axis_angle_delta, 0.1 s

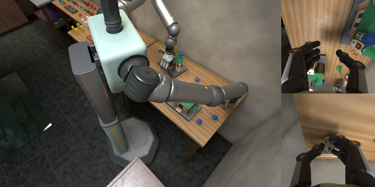R 725 -209 843, 30 23 -93, -61 79 0, 20, tips 0 -17 144, 23 14 145, 0 21 147, -23 15 145. L 422 159 973, 0 0 -100, 92 39 0, 44, tips 0 31 145, 23 -30 146, 0 -30 147, -23 -29 146. Base. Camera -33 -574 1865, 16 54 -82, 93 -36 -5

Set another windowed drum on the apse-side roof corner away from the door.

right position: -1.3 0.4 4.3; rotation: 0.00 0.01 1.00 11.5; gripper: 0.6; thumb: 0.0 0.5 -0.1; index: 0.0 -0.1 0.0; middle: 0.0 -0.8 -0.2; ring: 0.0 0.0 0.0
left position: 0.0 -0.1 0.0; rotation: 0.84 -0.52 -0.17 0.1; gripper: 4.4; thumb: 0.0 0.0 0.0; index: 0.0 0.0 0.0; middle: 0.0 0.0 0.0; ring: 0.0 0.0 0.0
base: 0.0 0.0 0.0
